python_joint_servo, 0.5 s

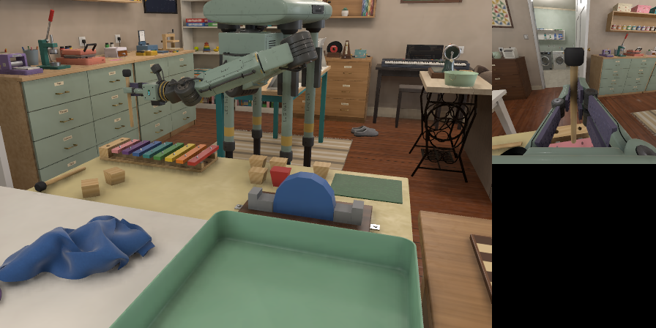R joints -69 113 97 138 132 -29 -48, 562 -236 243, 4 -100 -5, -100 -4 0, 10. Torso joints 577. Base. Camera 1543 820 471, -80 -49 -34, -52 86 0
arm.servo_j([-1.211, 1.965, 1.698, 2.404, 2.310, -0.501, -0.838])
arm.gripper.move(0.010)
torso.move(0.577)
base.move(0.000, 0.000, 0.000)

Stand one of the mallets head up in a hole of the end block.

arm.servo_j([-0.978, 1.697, 1.714, 2.419, 2.230, -0.182, -0.624])
arm.gripper.move(0.000)
